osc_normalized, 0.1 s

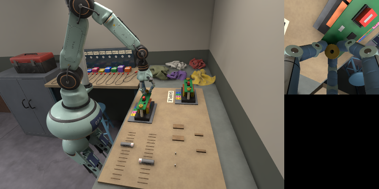R 379 134 975, 6 1 -100, -99 -9 -6, 18, tips 0 -17 146, 15 10 146, -13 10 145. Base. Camera 570 -714 1455, -22 84 -50, 97 20 -9

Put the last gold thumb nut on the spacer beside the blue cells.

[0.000, 0.000, 0.000, 0.000, 0.000, 0.000, 0.98, 0.000, 0.006, 0.000, -0.017, -0.010, -0.012, 0.000, 0.000, 0.000, 0.000, 0.000, 0.000]
